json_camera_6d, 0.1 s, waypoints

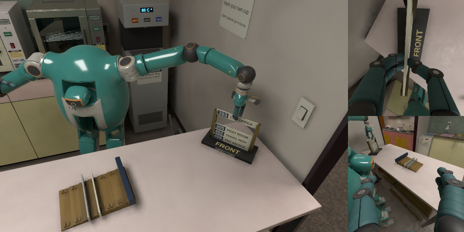R -753 -100 940, 83 53 -14, -45 50 -74, 126, tips 0 -75 146, 12 74 147, -12 74 147. L 302 2 1072, 2 73 68, -52 59 -62, 0, tips 0 9 145, 12 -8 146, -12 -8 146. Base. Camera 842, 4 -79 -61
{"right": {"position": [-0.753, -0.100, 0.940], "rotation": [0.323, -0.678, -0.660, -0.448, 0.505, -0.738], "gripper": 0.126, "thumb": [0.000, -0.075, 0.146], "index": [0.012, 0.074, 0.147], "middle": [-0.012, 0.074, 0.147]}, "left": {"position": [0.302, 0.002, 1.072], "rotation": [0.856, 0.339, -0.390, -0.516, 0.590, -0.620], "gripper": 0.000, "thumb": [0.000, 0.009, 0.145], "index": [0.012, -0.008, 0.146], "middle": [-0.012, -0.008, 0.146]}, "base": [0.000, 0.000, 0.000]}

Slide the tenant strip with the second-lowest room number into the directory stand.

{"right": {"position": [-0.753, -0.101, 0.941], "rotation": [0.332, -0.680, -0.654, -0.442, 0.501, -0.744], "gripper": 0.126, "thumb": [0.000, -0.075, 0.146], "index": [0.012, 0.074, 0.147], "middle": [-0.012, 0.074, 0.147]}, "left": {"position": [0.301, 0.029, 1.095], "rotation": [0.856, 0.341, -0.389, -0.517, 0.592, -0.618], "gripper": 0.000, "thumb": [0.000, -0.012, 0.133], "index": [0.012, 0.009, 0.138], "middle": [-0.012, 0.009, 0.137]}, "base": [0.000, 0.000, 0.000]}
